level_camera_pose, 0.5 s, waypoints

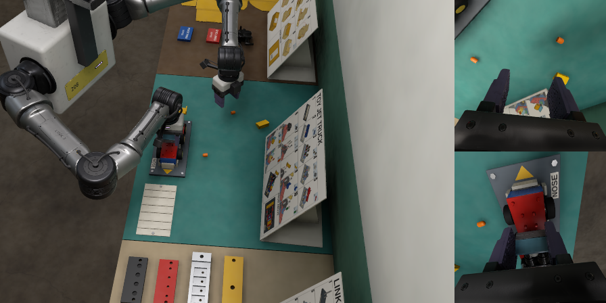R -124 1293 1098, 0 100 0, -100 0 5, 41. L 63 1244 1248, 0 100 0, 75 0 66, 56. Base. Camera 2194, 4 78 63, 100 -5 0
R469823524500600500400500505041 L516811562500600500575500566056 B500500500

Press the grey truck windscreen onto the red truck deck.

R469826524500600500400500505030
